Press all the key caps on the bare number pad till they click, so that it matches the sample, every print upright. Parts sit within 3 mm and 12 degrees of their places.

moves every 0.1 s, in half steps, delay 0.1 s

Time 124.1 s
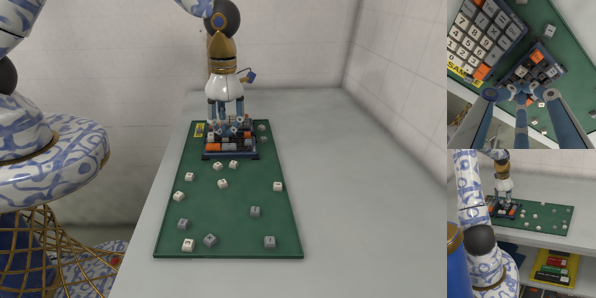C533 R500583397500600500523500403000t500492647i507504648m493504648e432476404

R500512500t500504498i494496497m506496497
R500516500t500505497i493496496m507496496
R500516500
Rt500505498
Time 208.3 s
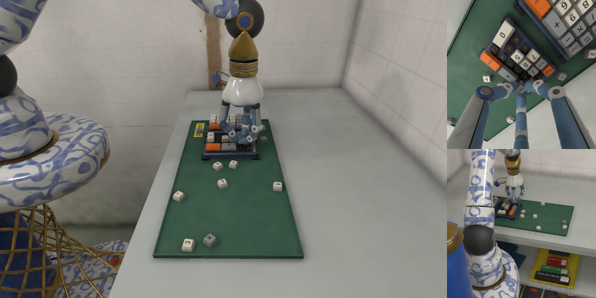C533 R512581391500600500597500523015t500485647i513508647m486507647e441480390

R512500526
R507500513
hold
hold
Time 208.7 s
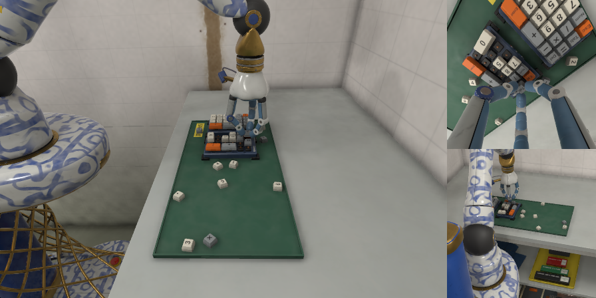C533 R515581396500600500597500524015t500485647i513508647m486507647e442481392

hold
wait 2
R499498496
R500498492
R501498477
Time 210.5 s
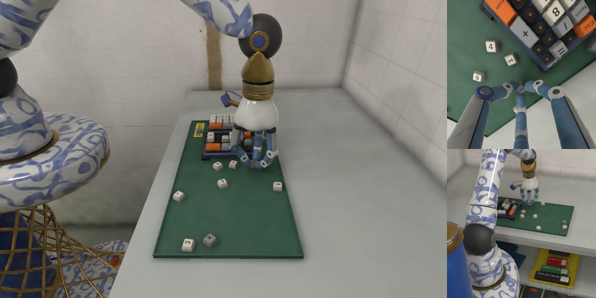C533 R517588370500600500597500524015t500485647i513508646m486507647e447484380

hold
hold
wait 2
R500502500
R500506500
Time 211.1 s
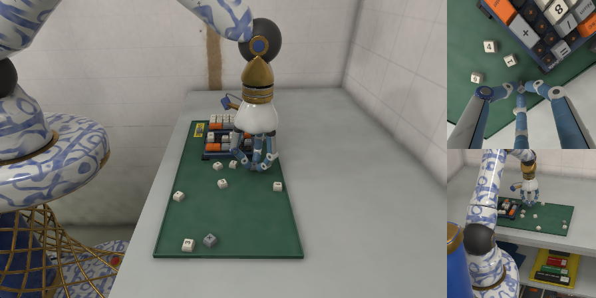C533 R517588370500600500597500524015t500485647i513508647m487508647e447484380

R500508500
R500510500
R498508500
R498506500e504504507
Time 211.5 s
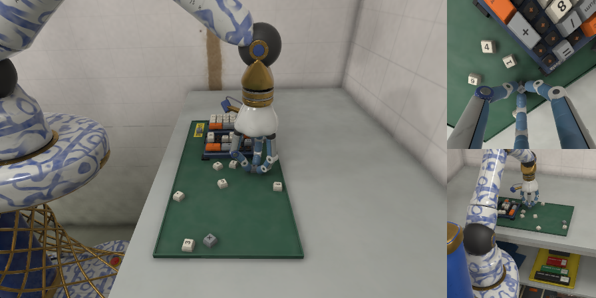C533 R517590370500600500597500524015t500485647i513508647m487508647e448485380

hold
R500502500
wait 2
R500500500t500502499i497499498m503497498
Rt500501500i499500500m501499500
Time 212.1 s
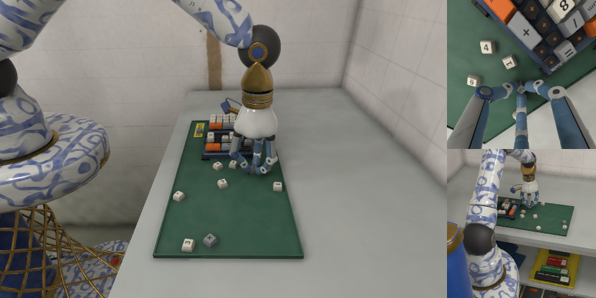C533 R517591370500600500597500524015t500485647i513508646m487508647e448485381

Rt500499500i501500500m499500500
Rt500499500i501501500m499501500
Rt500498500i502501500m498501500
Rt500497500i502501500m498502500
Rt500494500i505503500m495503500
hold
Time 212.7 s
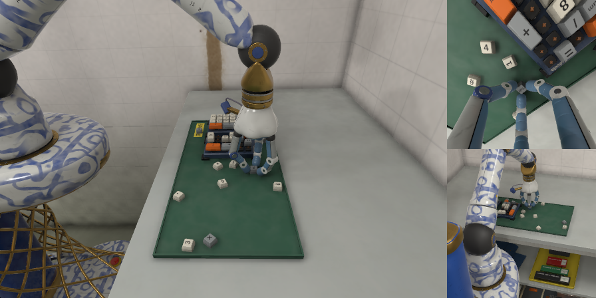C533 R517591370500600500597500524021t500482647i516509647m484509647e448485381

hold
Ri502501500
Rm499500499
hold
R500498500
R500490500
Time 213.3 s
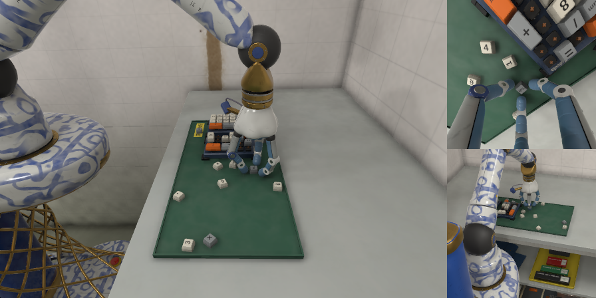C533 R517591370500600500597500524030t500477647i520512647m480511646e448485381

R500480500
R500476500
R500476500
hold
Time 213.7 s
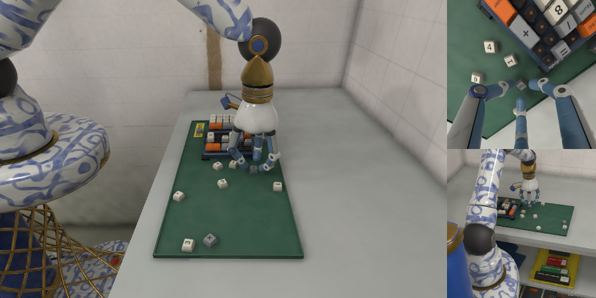C533 R517587370500600500597500524030t500477647i520512647m480511646e446483381

R500496500
hold
hold
Rt500497500i502501500m498501500
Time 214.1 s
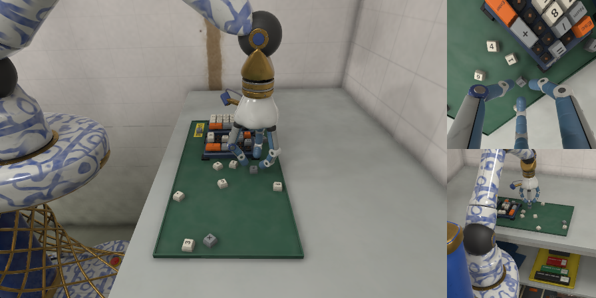C533 R517586370500600500597500524030t500477647i520512647m480511646e446483381

Rt500496500i503502500m497502500
hold
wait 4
R500500498
hold
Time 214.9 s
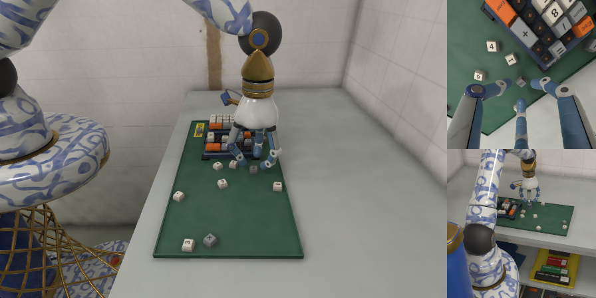C533 R517586370500600500597500524037t500473647i523513647m477513646e446483380

R500502500
R500506500
R500506500
R500504500
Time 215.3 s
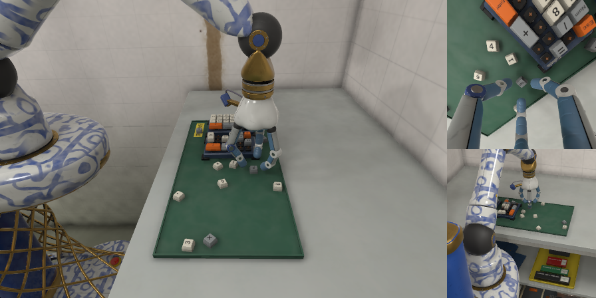C533 R517587370500600500597500524037t500473647i523513647m477513646e446484380

R500502500
hold
hold
R500510500500502500500t500504500i498498500m502499500
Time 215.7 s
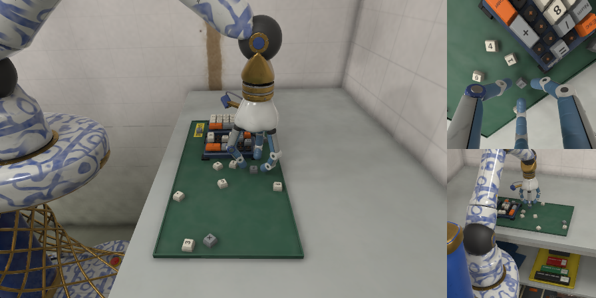C533 R517587370500600500597500524037t500473647i523513647m477513646e447484380

R500518500t500506500i496497500m504498500
R500518500500502500500t500506500
R500512498t500506500i496498500m504498500
Rt500506500i495498500m504498500
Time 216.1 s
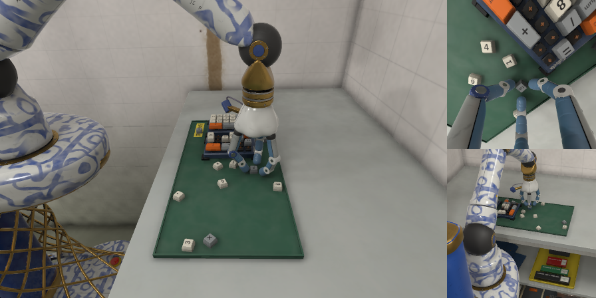C533 R517591370500600500597500523027t500480647i519511647m481511646e448485380

Rt500506500i496498500m504498500
R500500500t500506500i495497500m504498500
Rt500506500i496497500m504498500
Rt500506500i495497500m504498500
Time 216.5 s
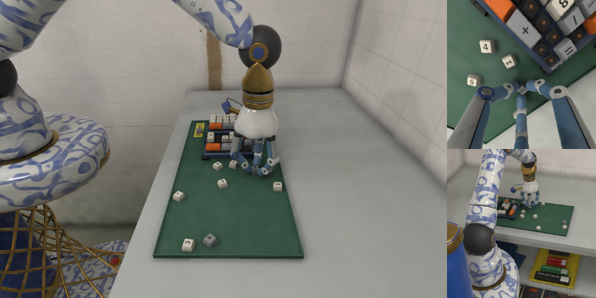C533 R517591370500600500597500523016t500487647i514508647m485509647e448486380

Rt500502499i498499499m502499499
Rt500504497i495497497m504497497
hold
Rm504498498
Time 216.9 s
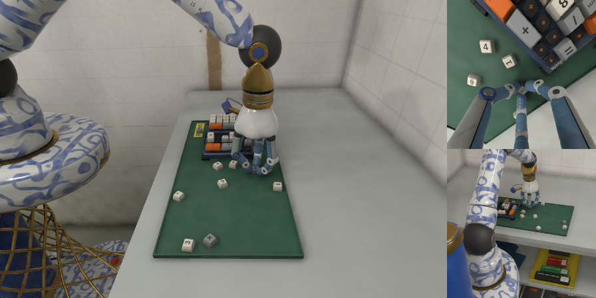C533 R517591370500600500597500523013t500489646i514508647m486508646e448486380

R500496500m503499499
R500490500
R500482500
R500474500
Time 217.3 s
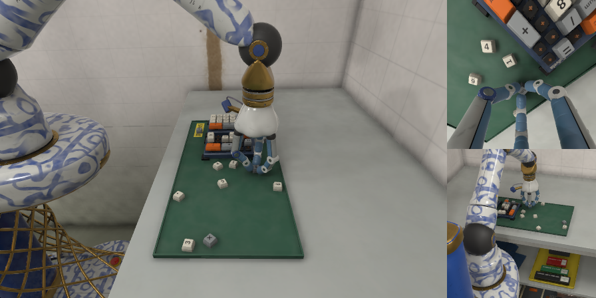C533 R517589370500600500597500523013t500489646i513508647m486508646e447485380

R500468502
R499468504
R498474517
R497482532
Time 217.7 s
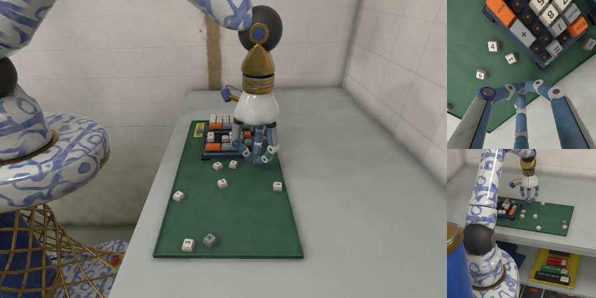C533 R517582372500600500597500523013t500489646i513507647m486508646e445482381

R497490548500498502500
R494496561
R494500571500498500500t500501500i495498498m504500499
R495500573
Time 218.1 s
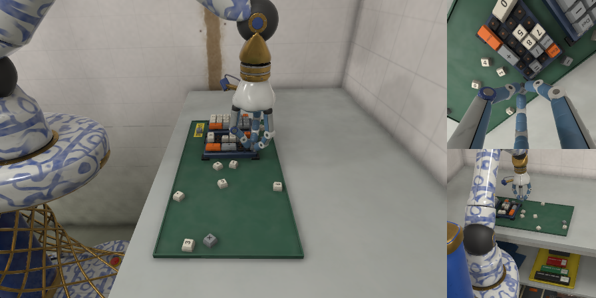C533 R516581385500600500597500524013t500489646i513508647m486508646e443481387

R494500561
R495500547500498500500t500502499
R497500530i495499498m504499498
R499500515
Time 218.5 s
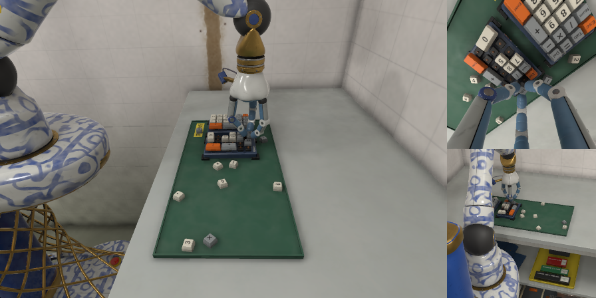C533 R515581395500600500597500525013t500489646i513507647m486509646e442481392

hold
R500502500
R500502500
hold
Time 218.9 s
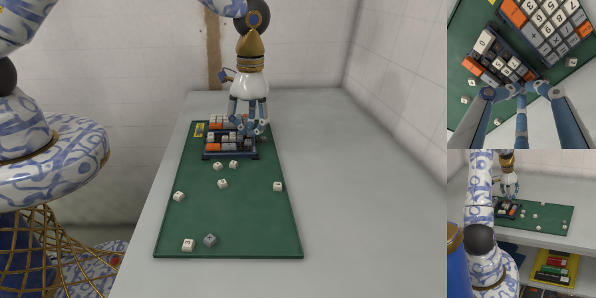C533 R515582396500600500597500525013t500489646i513508647m486509646e443481392

hold
R498498500500516500500
R496500501500530500500
R494500501500534500500
R496500501500532500500i494499497
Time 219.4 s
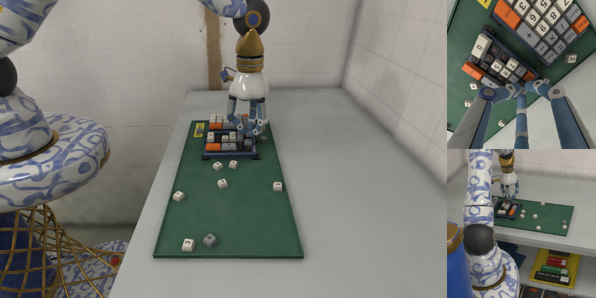C533 R514582396500600500599500510013t500489646i513508647m486509646e442481393

R498500500500520500500
Rm504498498
Rt500501500i495499498
hold
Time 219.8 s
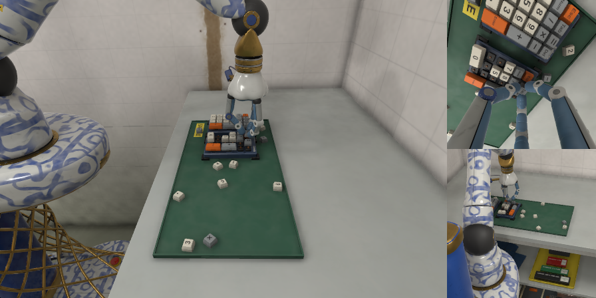C533 R514582396499600500600501498012t500489646i513508646m486508646e442481394

Ri495498498
Rt500501499
Rm505499499
R500500500
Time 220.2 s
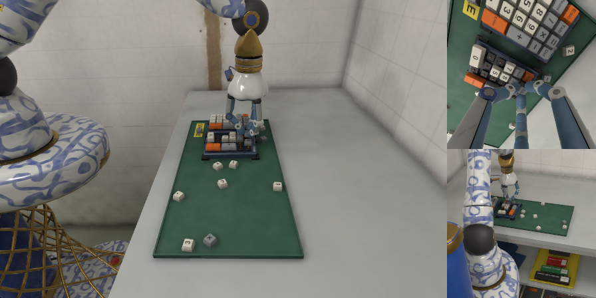C533 R514582396499600500600501498013t500489646i513508646m486508646e442481394

R500504500
R500506500m505499498
R498504500
R498502500
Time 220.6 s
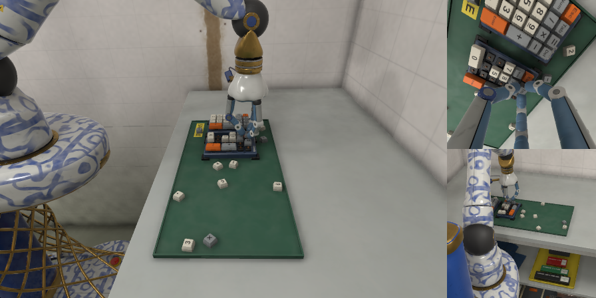C533 R514583397499600500600501498013t500489646i513508646m486508646e442481394

R500500500
hold
hold
Rt500501500i496499499m503499499
R500498500t500501500i499500500m501500500
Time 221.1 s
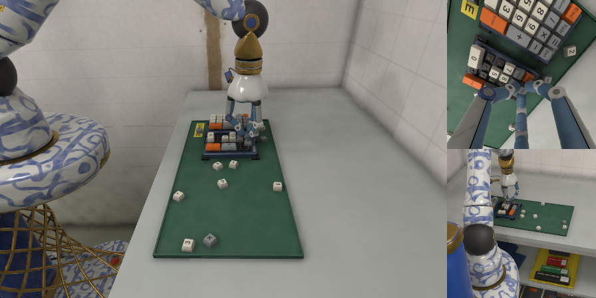C533 R514583397499600500600501498013t500489646i513508646m486508646e442481394

R500494500t500499500i501500500m499500500
R500492500t500498500i501501500m499501500
Rt500497500i501501500m498501500
Rt500497500i502501500m498502500
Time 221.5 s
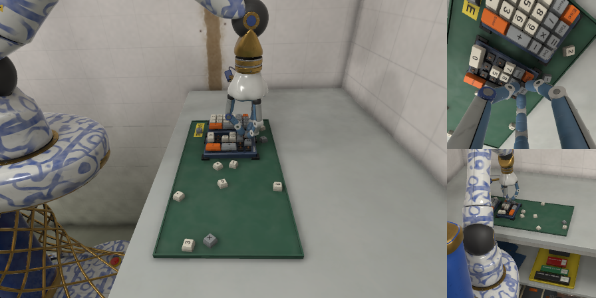C533 R514582397500600500600500498016t500488646i515508647m485509647e442481394

Rt500494500i504502500m496502500
Rt500494500i502501500m498501500
Rm499500500
Rm501500500
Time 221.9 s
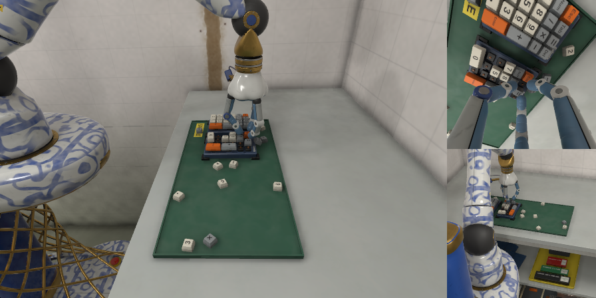C533 R514582397500600500600500498024t500481647i517510647m482511647e442481394

hold
hold
hold
hold
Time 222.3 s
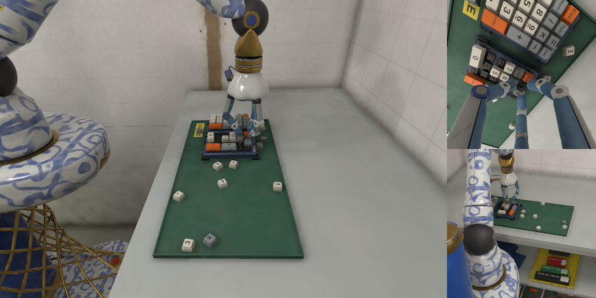C533 R514582397499600500600501498024t500480647i517510647m483511647e442481394

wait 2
R504498499t500496500i504502500m497501500
R512498497500500498500
R524500496
R532500495m498501500
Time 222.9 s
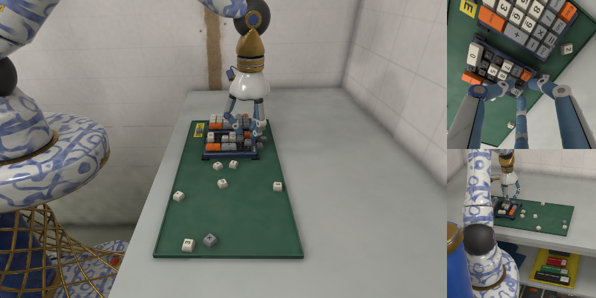C533 R516582396500600500600500498031t500476647i520512647m480511647e443483394

R532500495
R526500496
R516502498
R508506500
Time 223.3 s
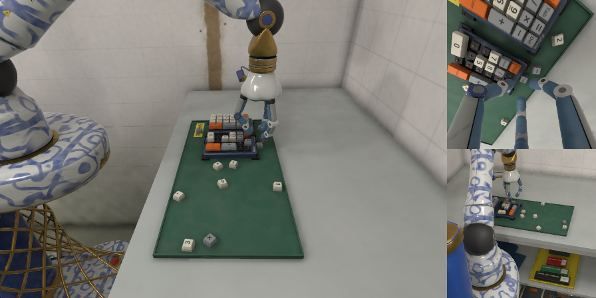C533 R522582395500600500600500498032t500476647i521512647m479512647e447487393

R502506500
R500504500
R500502500
hold
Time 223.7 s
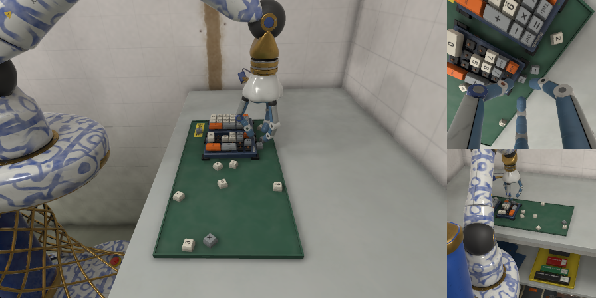C533 R522583395500600500600500498032t500476647i521512647m479512647e447487393

hold
R501500504500510500500t500503500i497499500m502499500
R505498511500524500500t500503499i496498498m503498498
R512498524500544500500t500506498i491495497m508495497
R516498531500562500500t500501500i499499500m501499500
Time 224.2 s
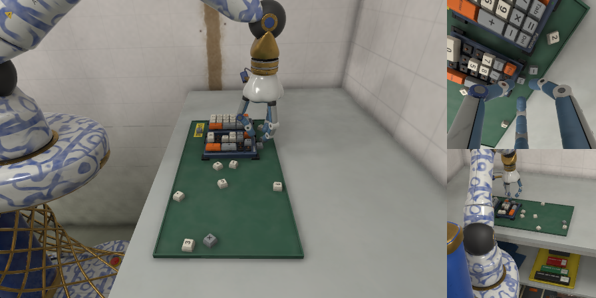C533 R523583397500600500599500485027t500479646i518511646m481511646e448489395

R514500534500566498500t500503499i496497499m504498499
R513504528500558498500t500498502i503502502m498502502
R509512519500540500500t500498501
R504520509500520500500t500498501i503502501
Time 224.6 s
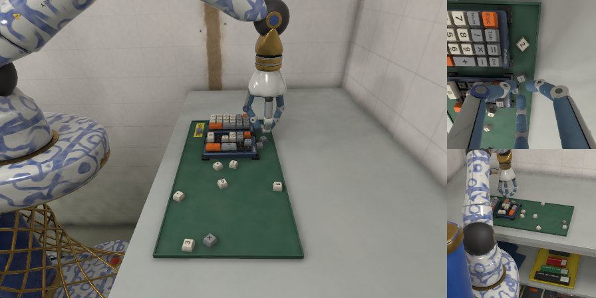C533 R526584404500600500582500443022t500480646i516509646m484510646e450494400

R500518502
R500512500
R500506500
hold
